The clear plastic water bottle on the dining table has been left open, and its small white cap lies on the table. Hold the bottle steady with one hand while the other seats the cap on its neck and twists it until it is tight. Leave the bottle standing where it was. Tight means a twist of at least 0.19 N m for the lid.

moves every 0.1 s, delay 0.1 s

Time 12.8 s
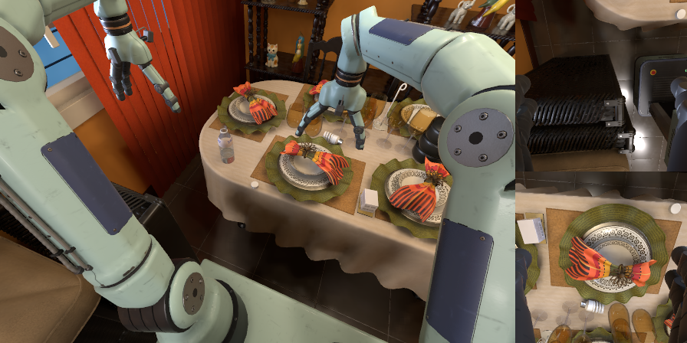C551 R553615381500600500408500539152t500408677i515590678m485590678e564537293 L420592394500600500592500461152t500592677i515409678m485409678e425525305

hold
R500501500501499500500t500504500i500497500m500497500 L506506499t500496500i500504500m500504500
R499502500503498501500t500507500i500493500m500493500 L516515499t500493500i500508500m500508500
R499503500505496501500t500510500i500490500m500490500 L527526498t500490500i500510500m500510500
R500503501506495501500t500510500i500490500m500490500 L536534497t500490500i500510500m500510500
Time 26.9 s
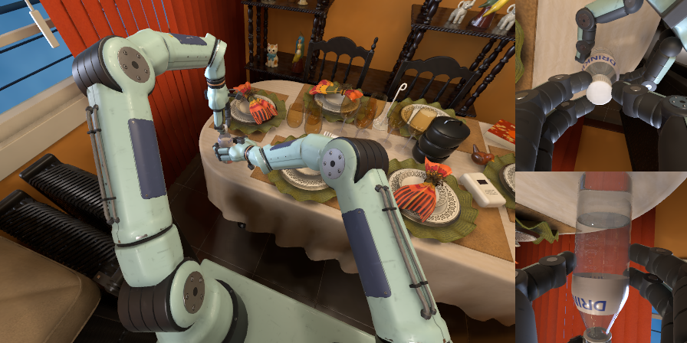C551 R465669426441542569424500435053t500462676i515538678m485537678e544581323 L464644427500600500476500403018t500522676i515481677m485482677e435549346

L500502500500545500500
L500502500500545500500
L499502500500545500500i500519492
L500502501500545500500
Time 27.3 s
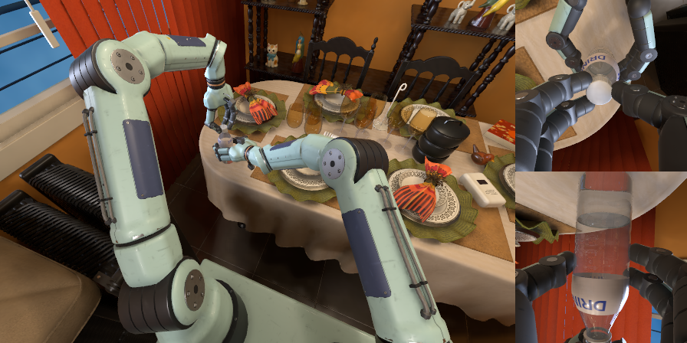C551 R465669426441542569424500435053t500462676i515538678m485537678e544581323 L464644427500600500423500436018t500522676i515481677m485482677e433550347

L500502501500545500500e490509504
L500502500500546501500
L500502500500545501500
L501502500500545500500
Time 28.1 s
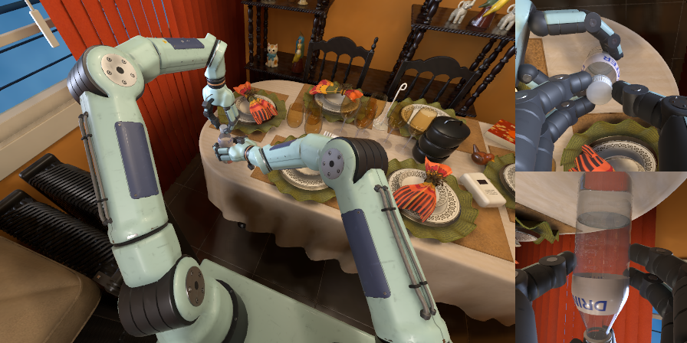C551 R465668426441542569424500435053t500462676i515538678m485537678e543581322 L464644427500600500411500546018t500522676i515481677m485482677e429553348

hold
hold
Rt500515497i500487498m500488498 Lt500480492i500519493m500513495
Rt500507499i500494499m500495499 Lt500491497i500509497m500506498
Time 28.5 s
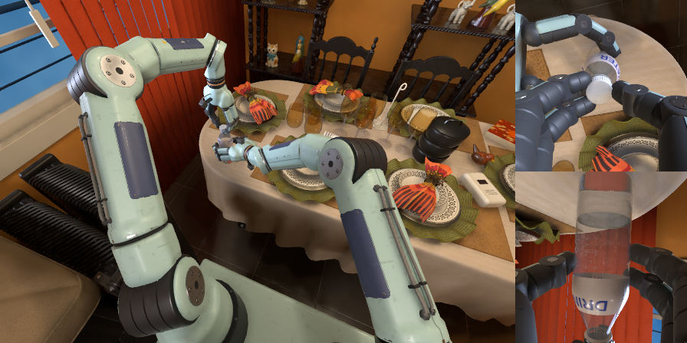C551 R465668426441542569424500435053t500462676i515538678m485538678e543581322 L464644427501600500414500552018t500522676i515480677m485483677e429553348

Rt500499500i500500499m500499500 Lt500501500i500500501m500500501
Ri500501500m500501500 Li500499500m500499500
Rt500499500
Ri500501500m500501500 Lt500500499i500499500m500498500
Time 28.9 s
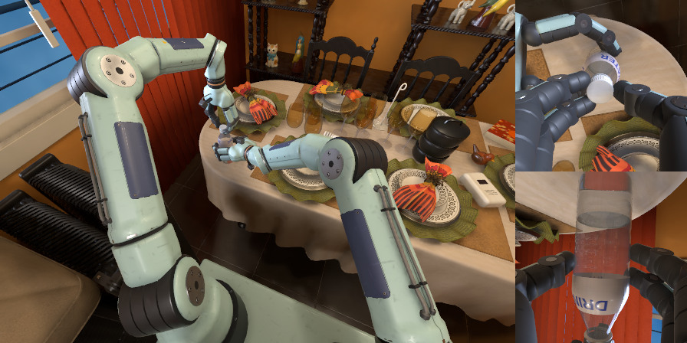C551 R465668426441542569424500435057t500460676i515540678m485539678e544581322 L464644427501600500415500552021t500524676i515478678m485483677e429553348

Rt500498500i500501500m500502500 Lt500501500i500499500m500497500
Rt500496500i500504500m500504500 Lt500504500i500495500m500492501
Ri500503500 Lt500506500i500494500m500490501
Ri500502500m500502500
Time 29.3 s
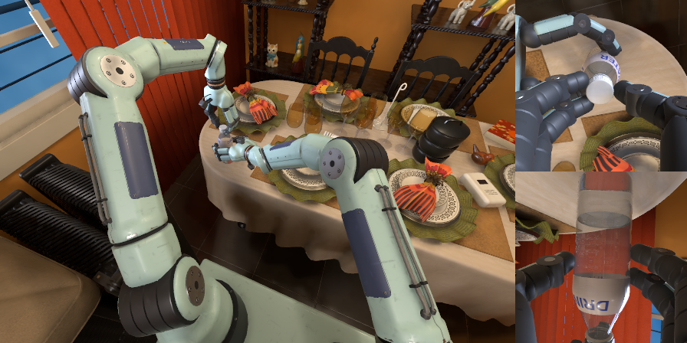C551 R465668426441542569424500435062t500457676i515543678m485542678e544581322 L464644427500600500415500553028t500527676i515475678m485477677e429554348

R500500499i500499500 L500498500t500501500i500498500m500497500
R503498495t500496500i500503500m500503500 L500485500t500502500i500497500m500496500e499497498
R508494490t500492500i500506500m500507500 L500466500t500505500i500494500m500495500e502492494
R516488482i500507500m500507500 L501450499i500495500m500495500e506487491
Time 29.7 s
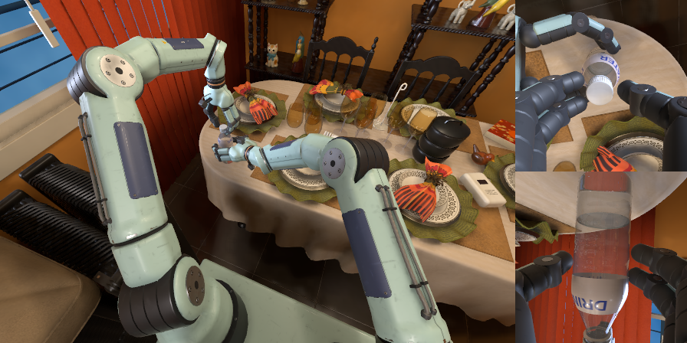C551 R466668425441542569424500435067t500454676i515544678m485544678e545579321 L464641427500600500415500553037t500531676i515471678m485471678e429552347

R522484475 L501444499e510486492
R526481471 L500458500e508491495
R526481469 L500482500e504497499
R523484473 L500498500
